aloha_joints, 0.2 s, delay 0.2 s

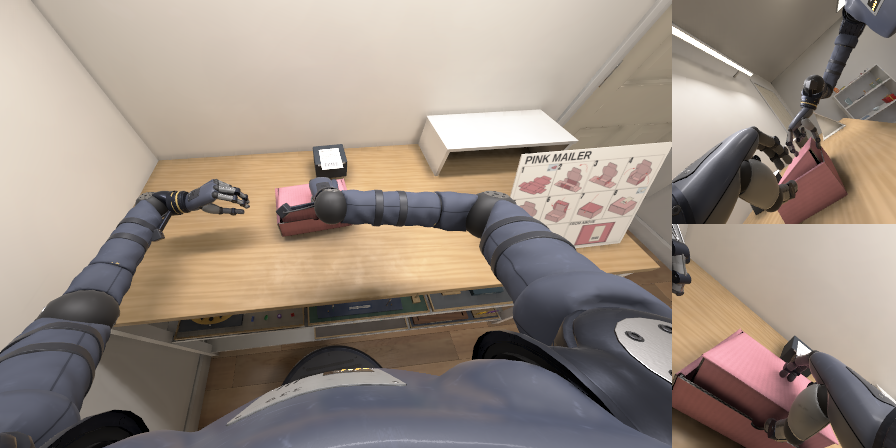R joints 60 27 -83 107 11 -80 81, 568 -38 897, 27 1 -96, 96 2 27, 61, tips 15 10 124, 24 85 125, 6 88 125, -10 42 59, -21 41 54. L joints 44 32 -37 48 -44 88 81, 573 180 918, 1 -79 -62, -1 61 -79, 22, tips 15 -28 124, 23 -65 125, 6 -65 125, -10 -41 66, -21 -39 59. Torso joints 711. Base. Head -10 55. Camera 121 -13 1412, 57 -10 -81, -18 -98 0
[0.773, 0.560, -0.641, 0.841, -0.761, 1.531, 1.415, 0.23, 0.015, -0.028, 0.124, 0.023, -0.065, 0.125, 0.006, -0.065, 0.125, -0.010, -0.041, 0.066, -0.021, -0.039, 0.059, 1.052, 0.468, -1.454, 1.860, 0.192, -1.393, 1.422, 0.64, 0.015, 0.010, 0.124, 0.024, 0.085, 0.125, 0.006, 0.088, 0.125, -0.010, 0.042, 0.059, -0.021, 0.041, 0.054, 0.711, 0.000, 0.000, 0.000, -0.176, 0.951]

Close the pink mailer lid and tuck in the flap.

[0.774, 0.559, -0.642, 0.839, -0.761, 1.531, 1.414, 0.23, 0.015, -0.028, 0.124, 0.023, -0.065, 0.125, 0.006, -0.065, 0.125, -0.010, -0.041, 0.066, -0.021, -0.039, 0.060, 1.088, 0.436, -1.374, 1.766, 0.525, -1.429, 1.276, 0.50, 0.015, 0.018, 0.124, 0.023, 0.080, 0.125, 0.006, 0.081, 0.125, -0.011, 0.042, 0.059, -0.021, 0.041, 0.053, 0.711, 0.000, 0.000, 0.000, -0.176, 0.951]
